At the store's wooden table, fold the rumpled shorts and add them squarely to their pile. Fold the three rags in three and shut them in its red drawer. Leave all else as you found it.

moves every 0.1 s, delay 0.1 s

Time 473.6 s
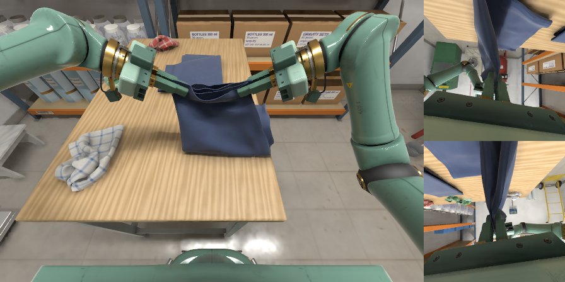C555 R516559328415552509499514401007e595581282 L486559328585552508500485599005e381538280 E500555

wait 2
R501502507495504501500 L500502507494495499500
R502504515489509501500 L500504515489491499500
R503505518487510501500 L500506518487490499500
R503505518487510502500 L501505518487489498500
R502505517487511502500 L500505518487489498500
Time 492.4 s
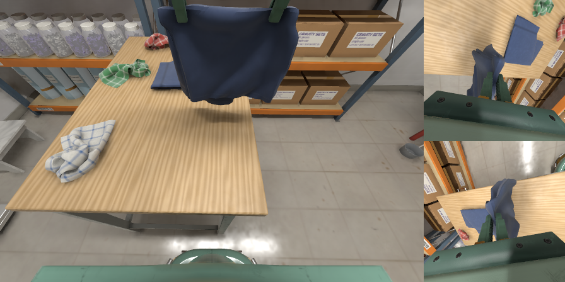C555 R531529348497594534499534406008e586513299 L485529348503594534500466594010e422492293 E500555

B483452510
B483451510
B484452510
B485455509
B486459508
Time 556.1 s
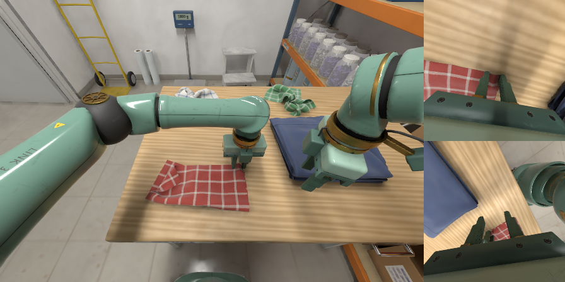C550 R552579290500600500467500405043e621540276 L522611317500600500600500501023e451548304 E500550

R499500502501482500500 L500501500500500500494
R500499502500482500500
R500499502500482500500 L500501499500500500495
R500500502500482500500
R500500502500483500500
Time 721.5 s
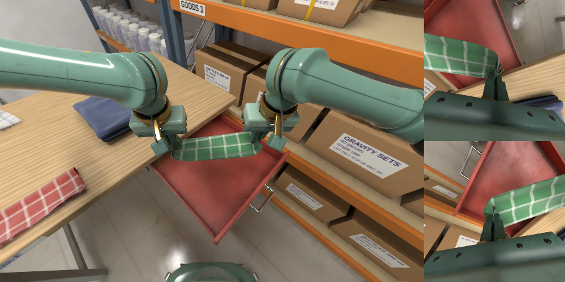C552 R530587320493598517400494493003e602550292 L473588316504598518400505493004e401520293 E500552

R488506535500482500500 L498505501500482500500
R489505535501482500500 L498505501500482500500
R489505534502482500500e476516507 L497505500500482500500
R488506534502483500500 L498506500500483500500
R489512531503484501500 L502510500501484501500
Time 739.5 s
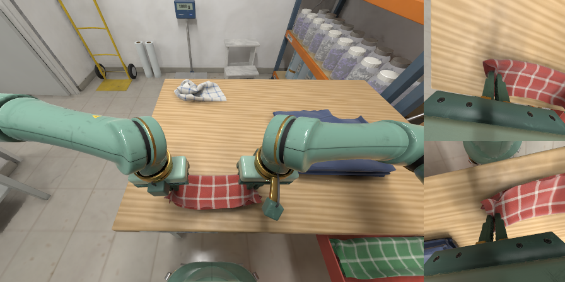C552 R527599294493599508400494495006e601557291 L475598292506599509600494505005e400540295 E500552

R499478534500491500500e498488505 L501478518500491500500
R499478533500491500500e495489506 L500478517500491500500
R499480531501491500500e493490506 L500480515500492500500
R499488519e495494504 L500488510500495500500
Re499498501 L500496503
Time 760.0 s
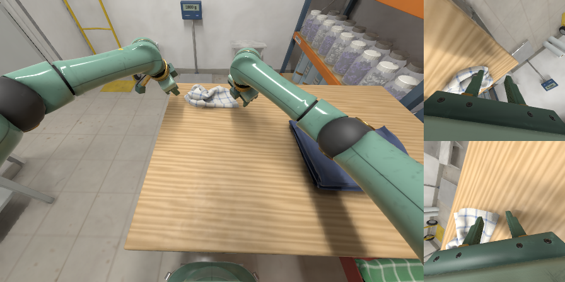C552 R529601383514587548562530428049e567562301 L463593392512581557452454575046e415542301 E500552

R496503503498489489500
R496503503498490488500
R497503503498490488500
R496503503497490488500
R496503503497490488500
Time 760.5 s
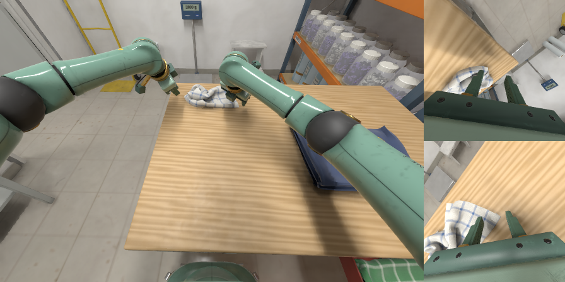C552 R528603385523585547579512440049e561560302 L463593392512581557452454575046e415542301 E500552

R496503503498490489500
R498507502499494494500
R500511501500498498500
R502513501
R501511501500500500492
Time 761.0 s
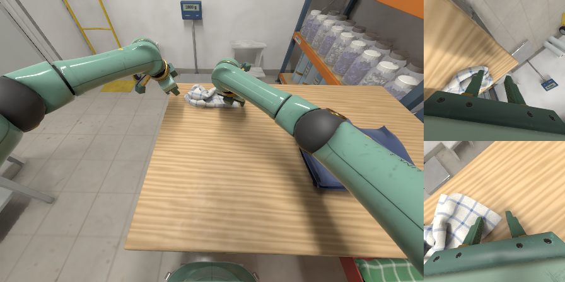C552 R527608386529583548586500449049e555559302 L463593392512581557452454575046e414542301 E500552

R500506500
R498502500500500501491
R498502501
R498502501500500500492
R498502501
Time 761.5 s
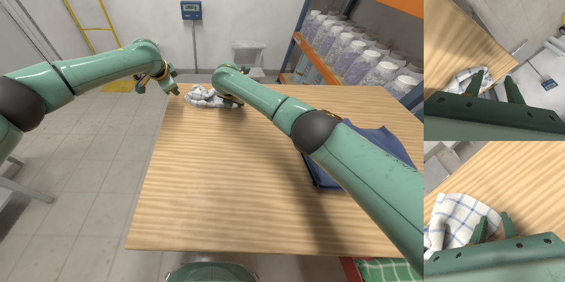C552 R526610387528583548586500449023e553560302 L463593392512581557452454575046e414542301 E500552

R498502500500500500490
R498502501
R499502501499500500496
R499502500
R499502500500501500495
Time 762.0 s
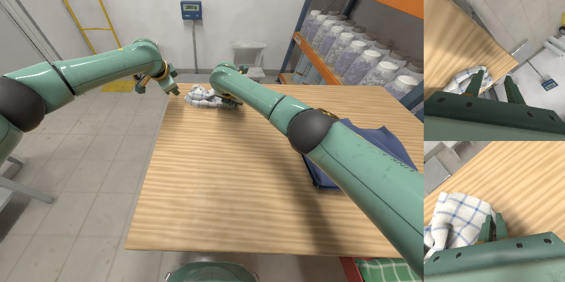C552 R525610388529583548586500449009e551559302 L463593392512581557452454575046e415542301 E500552

R499502500
R499502500500500501500
hold
hold
R500502499499500500490
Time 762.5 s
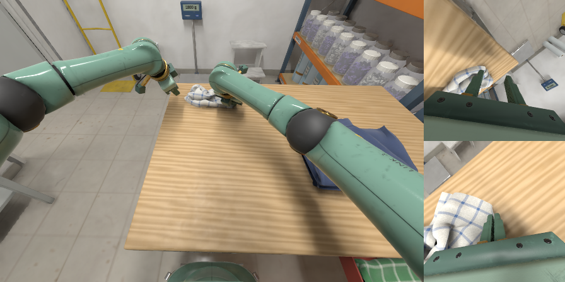C552 R525610388529583548586500449003e550559302 L463593392512581557452454575046e414542301 E500552

hold
hold
R505491493499501504500 L501497498500502501500
R510480486499502506500 L501495495499504502500
R514474484498502506500 L501493494498505503500
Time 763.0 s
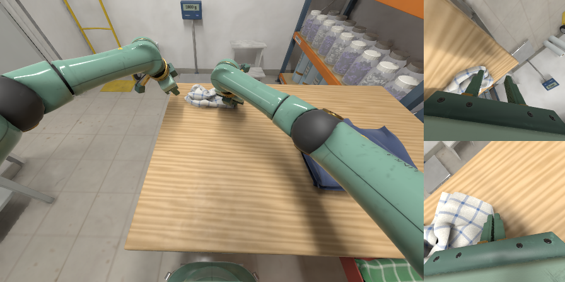C552 R526607386526584547586502448002e553559302 L463592391512582557454454576046e415541301 E500552

R513474482497502506500 L501493492498506504500
R514482477496503506500 L506495488497509505500e499492500
R515491471494503506500e531505495 L512497483496513506500e500491500
R516494468492503506500 L515497481495515507500
R516494468492503506500 L514497481495515507500
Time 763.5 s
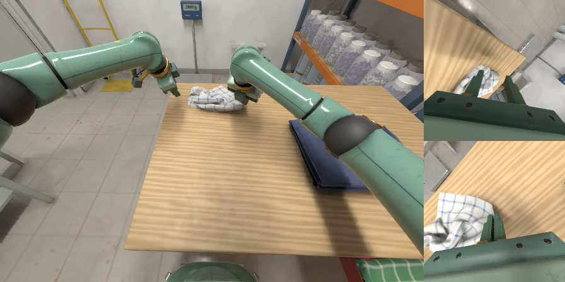C552 R534598372517590539582508444002e575562300 L467590384514586548476456586046e413537301 E500552

R515495468492502506500 L515498480495514507500
R515495468492502506500 L514498480495514507500
R516495468492503505500 L514497480495515507500
R515494468492503505500 L514497481495515507500
R515494467492502506500 L514497481495514507500
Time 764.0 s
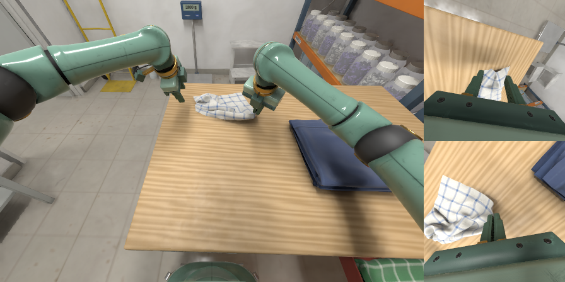C552 R542595356510596528579509440002e587563296 L474589374513592538504462592046e415536302 E500552

R516494467492502506500 L514498480495514507500
R515494467492503506500 L514498480495515508500
R514494470492503505500 L513497482495514507500
R509496481495501503500 L507498489497508504500
L502499496
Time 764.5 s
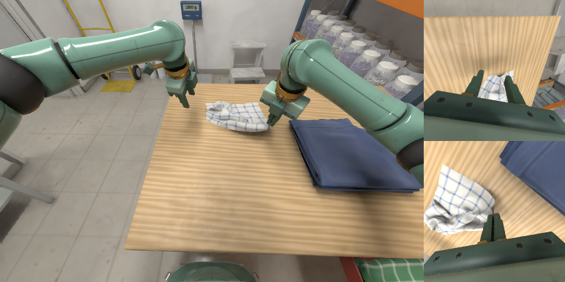C552 R549593340501599515576509436002e602560289 L481588364509596527532472590046e420533303 E500552

hold
hold
hold
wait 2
R492501488498498500500 L510499497500504501500
R484503476496496500500 L520498494500508502500
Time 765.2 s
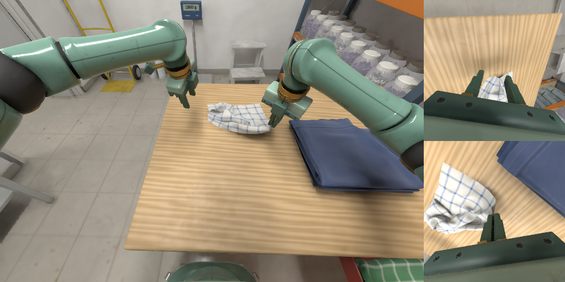C552 R550593340500599514576509436002e603559289 L481588364509596526533472590046e421533303 E500552

R482503472495495500500 L523498493500510503500
R481503473495494500500 L522498494500510503500
R481503474495494500500 L522498494501510502500
R481503473495495500500 L523498493501510502500
R482503472495495500500e493501505 L523498493500510502500
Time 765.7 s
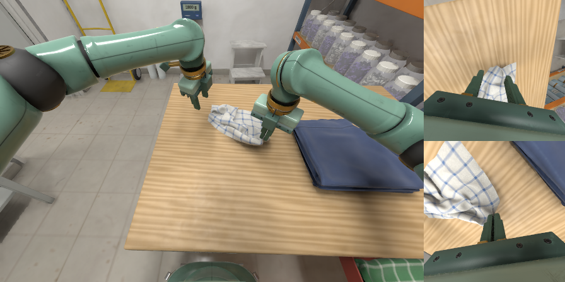C552 R540595326500600506582504443002e602558290 L493587361509597525550474583046e429533305 E500552

R483503472495494500500e492502505 L523498493500510503500e519497502
R486502471496494500500e495501503 L528501491501509503500e524496501
R489500470497494500500 L534503488501509503500
R491501468497494500500 L537504486501509504500
R492501469496494500500 L537505486501509504500
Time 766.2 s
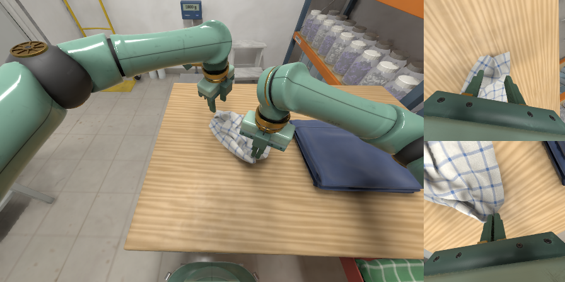C552 R531596308500600498588499453002e599558292 L510588356507597524567478571046e446532305 E500552

R492501469496494501500 L536506486501509504500
R492500468497495501500 L536505486501509504500
R492500468497494500500 L537504486502509504500
R492500471497494500500e492503503 L534504487502509504500
R495500482 L520503492
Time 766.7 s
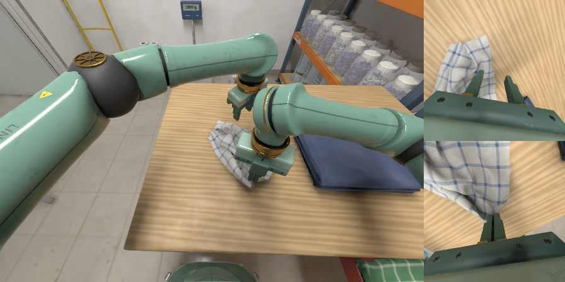C552 R527596293500600493592498462002e597557293 L528590349504597524579482559046e462534302 E500552

hold
L500500500500500500500
hold
hold
L500499499
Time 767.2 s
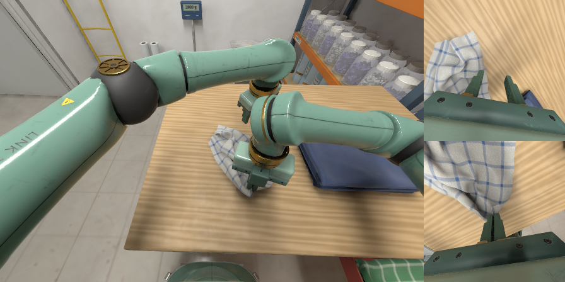C552 R526597288500600491593497464002e596558293 L533592347502597525582484555046e468535300 E500552

R500501499 L498499500500498499500
R500508497 L490500501498489497500
R500514496 L481502502496478496500
R501517495 L477502503494473495500
R501517495500500500516 L478502503494474495500
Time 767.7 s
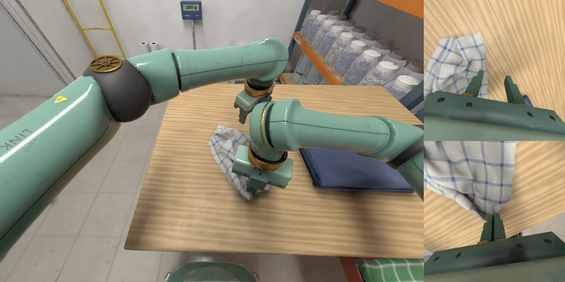C552 R526600288500600491593497464002e596561292 L529592348502597522570483569046e464535302 E500552

R501510497 L483502502496478496500e488495504
R500503499500500500530 L487502502497481498500
R500501499 L488502502497483499500
R501497500500501500510 L487503503497482499500
R505479503502509499500 L481506505496472497500
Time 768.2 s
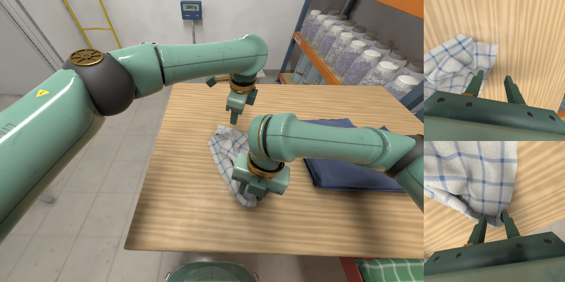C552 R526605286500600491593497464036e597565290 L520593349501599515535485593046e458533303 E500552

R511463507504520499500e511463507 L477508506496463496500
R517469512503534499500e520467498 L483507504497471497500
R521484514502545500500e526477489 L492504502499483498500
R524491516502549501500e528482484 L497503501499489499500
R524492517502550501500e526483483 L497502501499491500500
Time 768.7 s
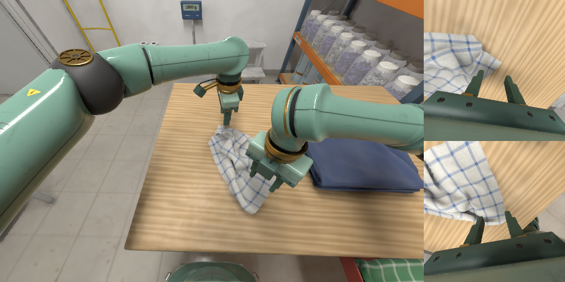C552 R534593292497600497558499419046e608550288 L511597352500599510484490598046e453534304 E500552

R523492516502550501500e523483483 L496502501500491499500
R523492516503550500500e520484484 L496502501500490499500
R524492516502550500500 L496503500500490499500
R525493516502549501500 L497503500500490499500
R525493516503549501500 L496503501499490499500
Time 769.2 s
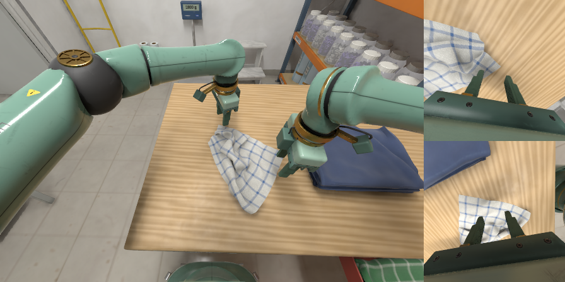C552 R546589301497600504475503403046e618543281 L510599353500600509467491594046e452534305 E500552

R522492515502546500500 L497502501499491499500
R513495509501529500500 L498501500500495500500
R504498503 L499500500
hold
hold
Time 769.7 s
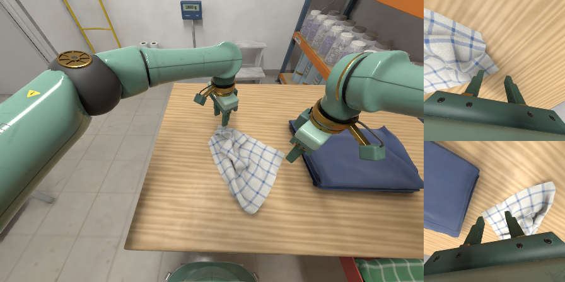C552 R555586307500600508422505437046e622537275 L508600353500600509456492589046e452535305 E500552

hold
hold
R501508508499507500500 L500501499498499500500
R503516517497515501500 L500503499497499500500
R503518521496517501500 L501504500496499500500
R503518521497516501500 L501503500496498500500
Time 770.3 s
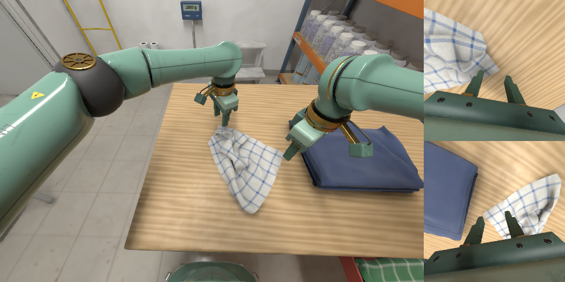C552 R556591312500600505414503449046e620540278 L509601353500600506455495589046e454536304 E500552

R502518520497516501500 L500503499496498500500
R502519519497516500500 L500504499497499500500
R502525514498514500500 L500510500
R502531508500510500500 L500516500
R501529503501505501500 L500519499
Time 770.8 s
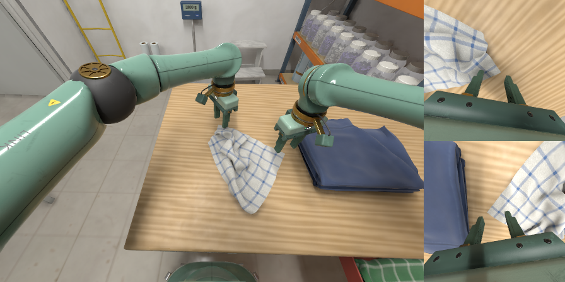C552 R557602321500600499404500473046e617544281 L509604353500600500453500588046e457539304 E500552

R500521501501502501493 L500517499500499500493
R499511499 L501511498
R497503499500500500492 L501503497500500500484
R496500499 L501502496
R496500499500499500492 L501502497501500500493
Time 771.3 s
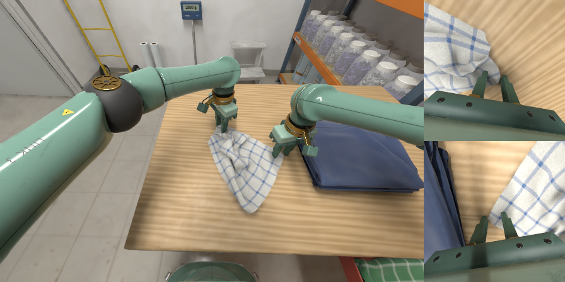C552 R557611322500600500403500478031e616549281 L509611353500600500452500588030e458543303 E500552

R496500498 L502502496
R496500498500500500492 L502502496500500500492
R496500499 L502502496
R496500499500500500494 L501502496500500500494
R497500499 L501502496
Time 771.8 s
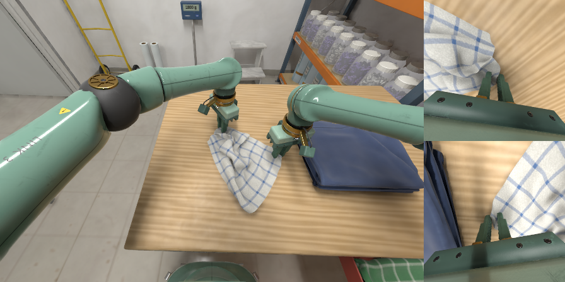C552 R555611322500600500403500477014e615549282 L510611351500600500452500588015e457543304 E500552

R498500499500500500495 L501502497500500500495
R498500499 L501502497
R498500499 L501502497
R498500500 L501502498
R499500500
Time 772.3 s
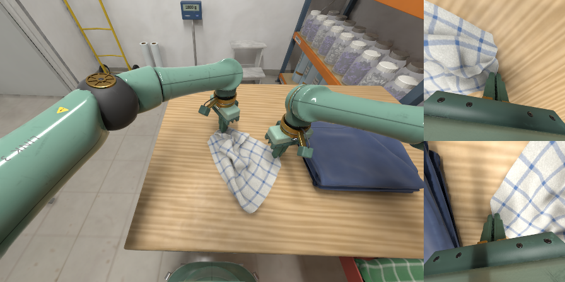C552 R554611321500600500403500477002e614549283 L511611350500600500452500588002e456542304 E500552

hold
hold
R496485505503497499500 L493487499503499500500e487486505
R492469510505494499500 L486471500505498500500e474473506
R490463511505492499500 L482463501505498500500e474471504
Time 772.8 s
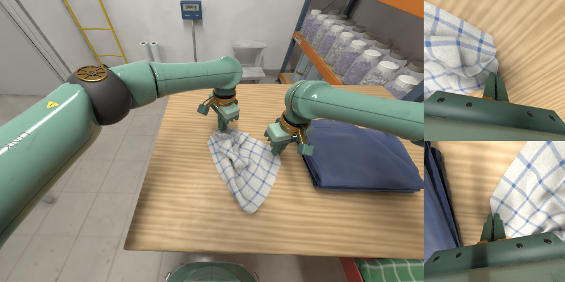C552 R552605323500600504404501473002e613546284 L508605349500600504451497587002e450536305 E500552

R491463511505492499500 L483462500505498500500e475472501
R492464512505492500500 L484463500505498500500e476473499
R491464513506492500500 L483463501505498500500e477474497
R490461518507492498500 L480460503506497500500e478473496
R490458522508490497500 L478457505507496499500e476472494
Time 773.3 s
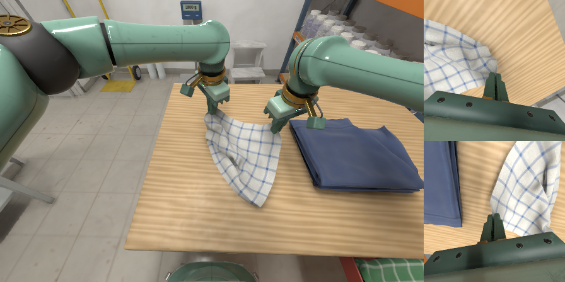C552 R547584331500599514409506459002e610536288 L498584351500599515447488584002e437521304 E500552

R489457525508490498500 L477456506508495499500
R489456525508490498500 L477456506508495499500
R489456524509489497500 L477456506508496499500
R489457525509490497500e483486509 L478457507508496499500
R490459525509492497500 L481459510509496500500
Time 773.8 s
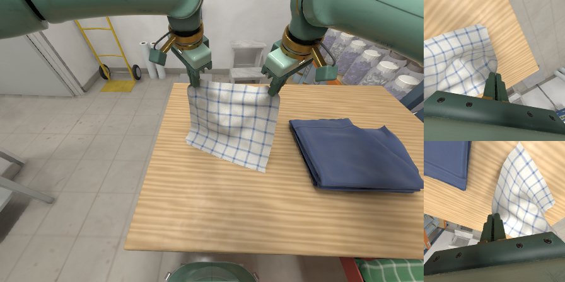C552 R541560345501596529420518443002e601526294 L486560354501595530440477576002e424508299 E500552

R491460525510492497500 L484460513509497500500
R492460525511493497500 L485460514510497499500
R492460525511493497500 L485460514510497499500
R492460525511493497500 L485460514510497499500
R492463523510494497500 L486463512510497499500
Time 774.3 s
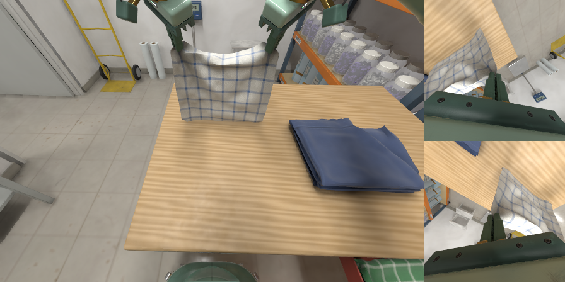C552 R537540358501590545429532438002e593519297 L478540361501589545436466569002e420501294 E500552

R495477514507496498500 L491477507
L497492502
L501499500501500500500
hold
hold
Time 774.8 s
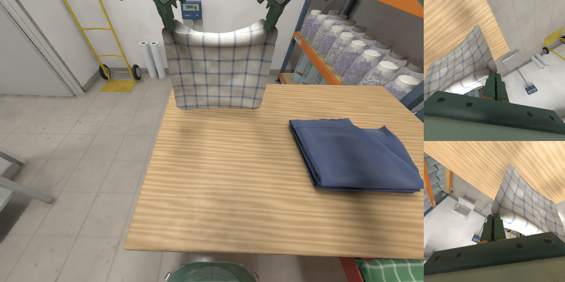C552 R535532363500586552432538437002e588517298 L475532364500586552434462565002e418498292 E500552

hold
hold
hold
hold
hold
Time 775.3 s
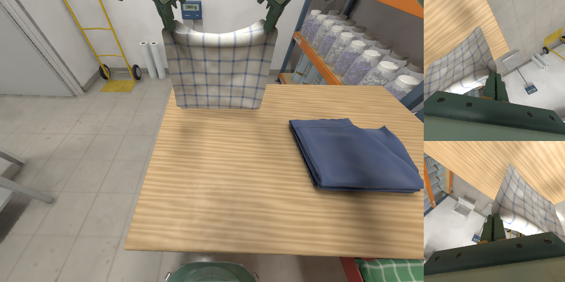C552 R535532363500586552432538437002e588517298 L475533364501586552434462565002e418498292 E500552

hold
L500499500
hold
hold
hold
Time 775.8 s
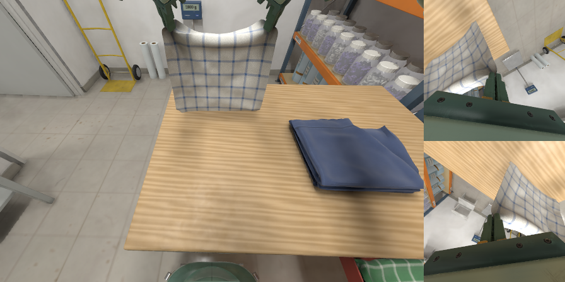C552 R535532363500586552432538437002e588517298 L475532364501586552434462565002e418498292 E500552

hold
hold
hold
hold
hold
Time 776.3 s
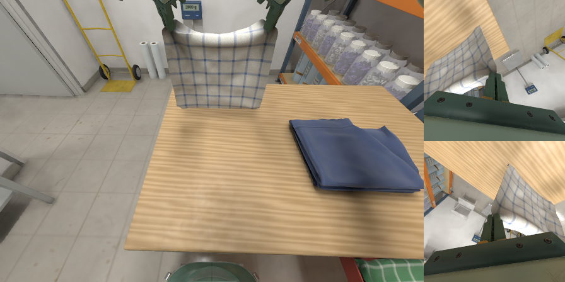C552 R535532363500586552432538437002e588517298 L475532364501586552434462565002e418498292 E500552

hold
hold
hold
hold
hold
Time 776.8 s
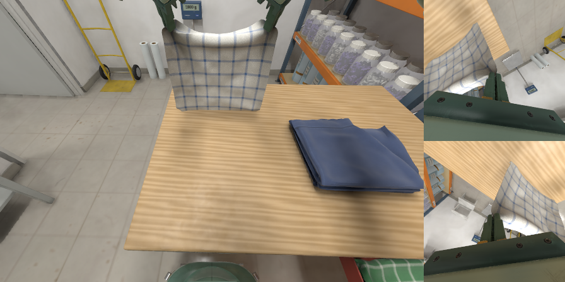C552 R535532363500586552432538437002e588517298 L475532364501586552434462565002e418498292 E500552

hold
hold
hold
hold
hold
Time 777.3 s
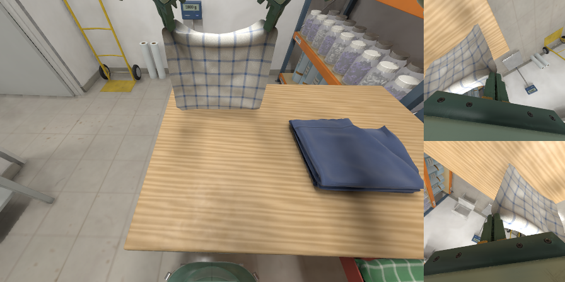C552 R535532363500586552432538437002e588517298 L475532364501586552434462565002e418498292 E500552

hold
hold
hold
hold
hold
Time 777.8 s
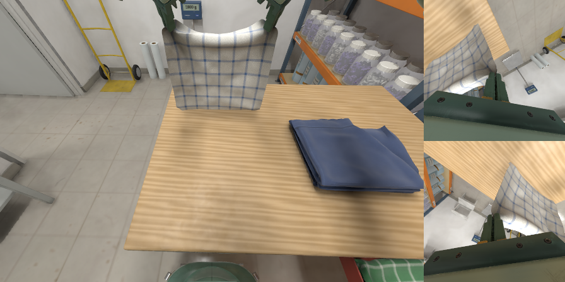C552 R535532363500586552432538437002e588517298 L475532364501586552434462565002e418498292 E500552

hold
hold
R501513506 L500514506
R501528513501500500500 L499528513501500500500
R501535517 L499535516e500517509
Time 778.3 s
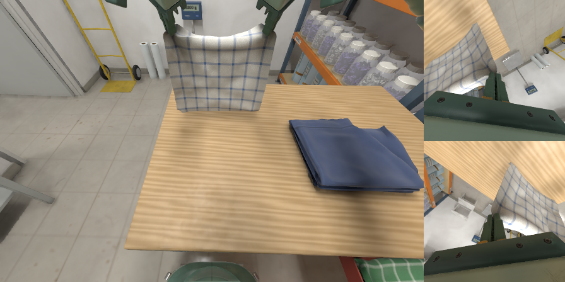C552 R535537365500586552432538437002e588518299 L475537366500586552434461564002e418500294 E500552

R501533512502500500500 L499533512502500500500e497515506
R500528493501500500500 L499529493501500500500
R500525474e516516495 L499526474
R500525466498500500500 L500525466499500500500
R500526466 L500525466498500500500
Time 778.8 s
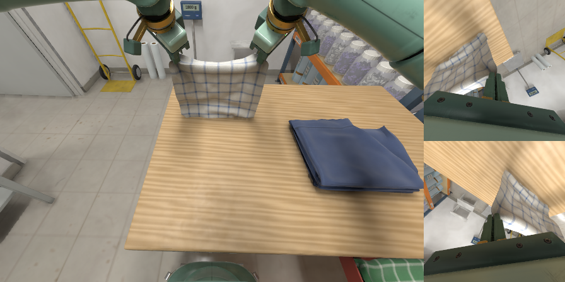C552 R535554363500585553432539438002e593530299 L474554363501585553434461564002e414507295 E500552

R500526466497500499500 L500526467497500500500
R500525466 L499525466
R500523467497500500500 L499523467497499500500
R499521469496500500500 L500520469496500500500
R499520470496500500500 L500519470496500501500
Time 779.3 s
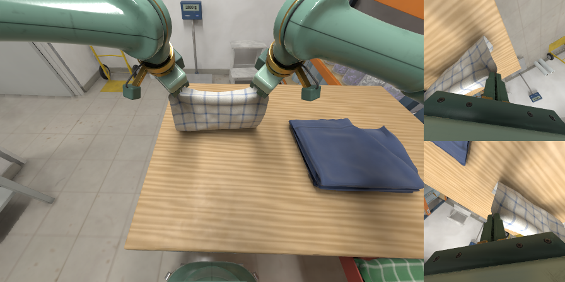C552 R535568345501587549432537436002e601535294 L474568345501587549434464565002e407509293 E500552

R500519470496500500500 L499519470496500501500
R500519469496500500500 L500519470496500500500
R500519469496500500500 L500519470496500500500
R499519470496500500500 L499519470496500500500
R499519470495499500500 L499519470496500500500
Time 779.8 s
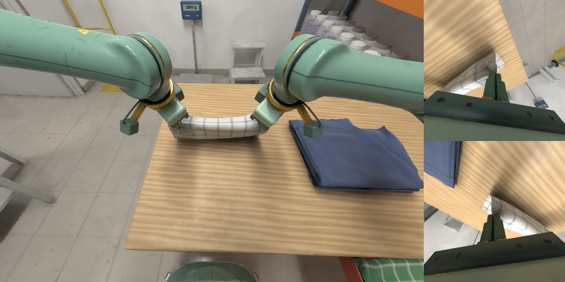C552 R535579328500590544432532434002e605537292 L474579329501590543434468568002e405510292 E500552

R500517467493499500500 L500517467493500500500
R500515464490500499500e501503500 L500515464490500500500
R500514463489500499500 L500514463489500501500
R499514463489500500500 L500514463489500501500
R499514464489500500500 L500514463489500500500
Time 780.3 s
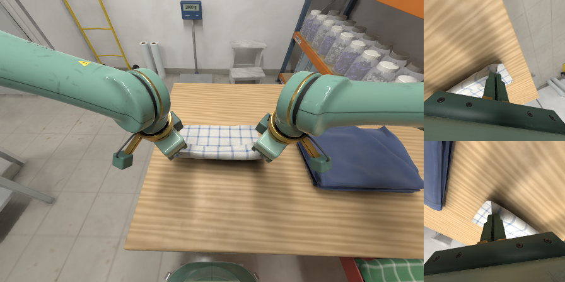C552 R535588309501596529432522430002e607539291 L474588310500596529434478572002e405511293 E500552

R499513466489500500500 L500513466490500500500
R500508479493500500500 L500508479494500500500
R500502493 L500502493
hold
hold
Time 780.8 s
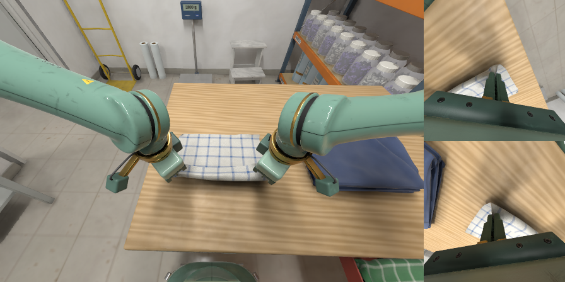C552 R535592298500598517432513428002e607540291 L474592298500598518434487574002e406512294 E500552

hold
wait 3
R501501509495501501500 L500502512495501500500
R502504519490502501500 L501504524490502500500
R502508521491502500500 L502508524490502500500
R502511517494500500500 L502511518493501500500
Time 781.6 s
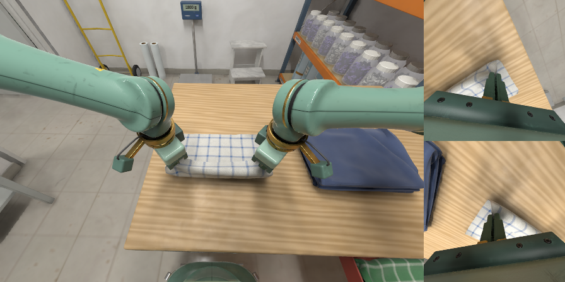C552 R535594304500600507430505428002e607541290 L474594306500600506436495577002e406516295 E500552

R502511515495500500500 L501511515495500500500
R502511514495500500500 L501512514495500500500
R501512513495500501500 L501513512495500500500
R501513510495500501500 L501513511495500500500
R501513509495500500500 L502512509495500500500
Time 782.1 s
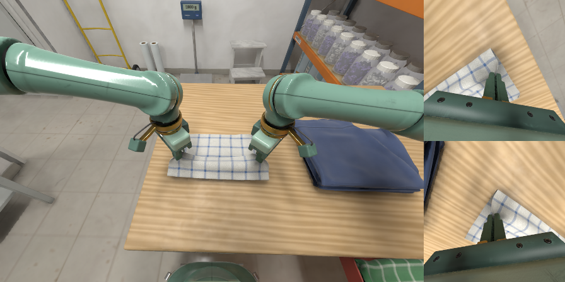C552 R536601312500600496431497428002e605547291 L475601314500600496436503577002e409523298 E500552

R500513508494500500500e494512502 L501513508495500500500
R500513507494500500500 L500514507494500500500
R501513505494500500500 L500513505494500500500
R500508502 L500507502
hold
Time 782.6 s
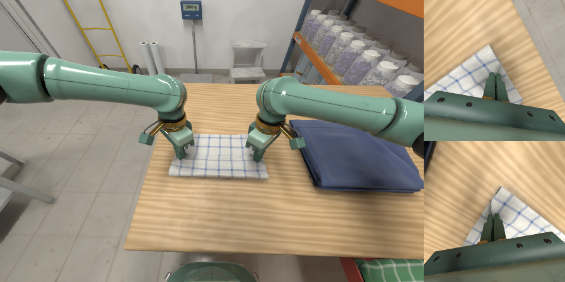C552 R536608315500599486430490429002e602551292 L475608317499599486436510576002e412529300 E500552

R500499499
hold
hold
hold
R501499500501500500515 L500499499501500500515
R501499500502500500514 L499499500501500500514
